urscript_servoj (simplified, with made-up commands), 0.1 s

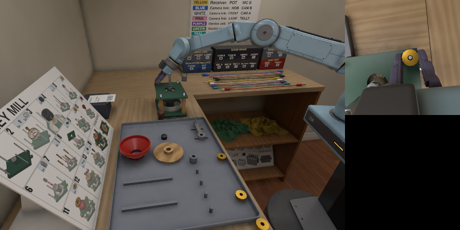R joints 21 70 15 41 0 45 -55, 856 -167 118, 60 18 -78, 28 -96 0, 26. Torso joints 581. Camera 711 713 451, 8 -86 -50, -100 -9 0
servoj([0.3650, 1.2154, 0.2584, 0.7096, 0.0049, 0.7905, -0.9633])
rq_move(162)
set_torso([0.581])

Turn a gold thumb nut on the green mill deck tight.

servoj([0.2562, 1.1539, 0.0536, 0.8245, 0.0523, 0.6032, -0.5458])
rq_move(180)
